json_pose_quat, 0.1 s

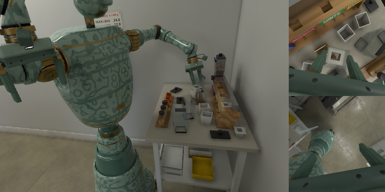R 250 -341 456, 0 0 -100, 0 -100 0, 110. L 355 483 178, 31 -14 -94, -38 -93 2, 51. Base. Camera 730 -490 610, -58 68 -45, 79 61 -10
{"right": {"position": [0.250, -0.341, 0.456], "rotation": [0.000, -1.000, 0.001, 0.002], "gripper": 0.110}, "left": {"position": [0.355, 0.483, 0.178], "rotation": [0.041, 0.966, -0.187, 0.171], "gripper": 0.051}, "base": [0.000, 0.000, 0.000]}

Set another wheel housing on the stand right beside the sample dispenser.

{"left": {"position": [0.387, 0.512, 0.191], "rotation": [0.008, 0.982, -0.061, 0.179], "gripper": 0.046}}
